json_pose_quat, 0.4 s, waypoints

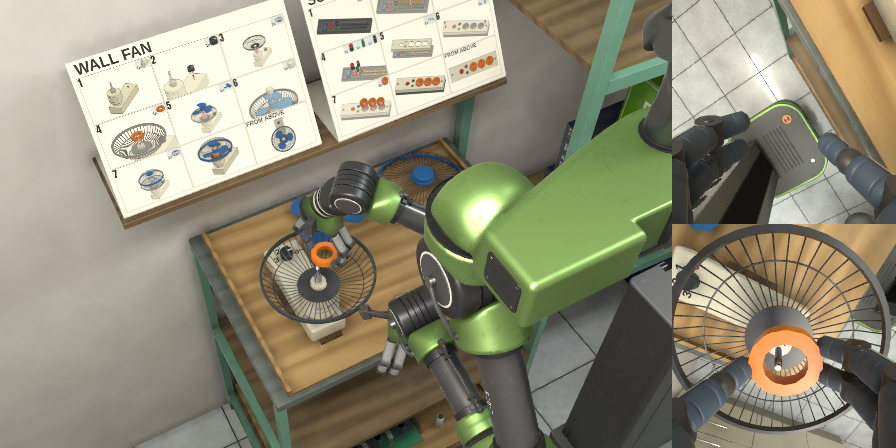R 481 252 1094, -1 -1 -100, -85 -52 1, 46, tips 0 -32 145, 12 32 147, -12 31 146. L 265 223 996, 3 21 -98, 79 -61 -10, 51, tips 0 35 145, 12 -34 147, -12 -34 147. Base. Camera -407 675 2354, 57 -29 -77, -47 -88 -1
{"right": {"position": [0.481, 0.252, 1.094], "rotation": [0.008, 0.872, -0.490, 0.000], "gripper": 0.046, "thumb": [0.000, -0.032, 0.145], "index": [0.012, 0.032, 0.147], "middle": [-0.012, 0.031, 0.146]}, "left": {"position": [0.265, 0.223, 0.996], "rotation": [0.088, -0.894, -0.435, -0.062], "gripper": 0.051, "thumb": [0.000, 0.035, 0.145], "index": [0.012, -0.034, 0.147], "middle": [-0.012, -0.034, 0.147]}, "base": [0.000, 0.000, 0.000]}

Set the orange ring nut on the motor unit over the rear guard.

{"right": {"position": [0.478, 0.269, 1.050], "rotation": [0.000, 0.885, -0.465, 0.003], "gripper": 0.031, "thumb": [0.000, -0.022, 0.143], "index": [0.012, 0.022, 0.145], "middle": [-0.012, 0.023, 0.145]}, "left": {"position": [0.265, 0.223, 0.997], "rotation": [0.089, -0.894, -0.435, -0.063], "gripper": 0.052, "thumb": [0.000, 0.035, 0.146], "middle": [-0.012, -0.033, 0.147]}}
